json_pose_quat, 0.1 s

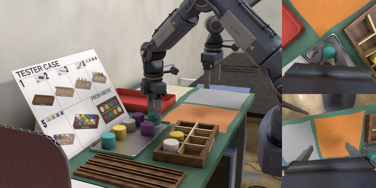R 412 -170 129, 0 0 -100, 0 100 0, 110. L 541 76 56, -1 -1 -100, -80 60 0, 45. Base. Camera -7 1102 472, 48 -83 -28, -87 -50 -2
{"right": {"position": [0.412, -0.170, 0.129], "rotation": [0.001, 0.000, -1.000, 0.000], "gripper": 0.110}, "left": {"position": [0.541, 0.076, 0.056], "rotation": [0.004, 0.450, -0.893, 0.001], "gripper": 0.045}, "base": [0.000, 0.000, 0.000]}

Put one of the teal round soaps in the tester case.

{"right": {"rotation": [0.000, 0.000, -1.000, 0.000]}, "left": {"position": [0.540, 0.077, 0.083], "rotation": [0.003, 0.450, -0.893, 0.002], "gripper": 0.039}}
